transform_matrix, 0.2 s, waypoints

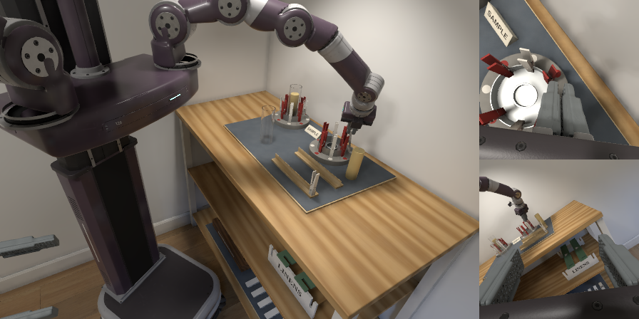R 259 -346 1019, 60 79 -7, 72 -58 -38, 94. L 513 539 939, -12 51 -85, 97 23 0, 6. Base. Camera 625 -408 1408, -42 70 -57, 85 52 2
right matrix: 0.341 0.719 0.605 0.259 -0.179 -0.582 0.793 -0.346 0.923 -0.379 -0.070 1.019; gripper: 0.094
left matrix: -0.197 0.973 -0.122 0.513 0.831 0.232 0.505 0.539 0.520 -0.002 -0.854 0.939; gripper: 0.006
base: 0.000 0.000 0.000

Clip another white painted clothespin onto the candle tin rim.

right matrix: 0.340 0.720 0.605 0.259 -0.179 -0.582 0.793 -0.346 0.923 -0.378 -0.069 1.019
left matrix: -0.197 0.973 -0.122 0.514 0.832 0.232 0.504 0.539 0.519 -0.002 -0.855 0.939; gripper: 0.027
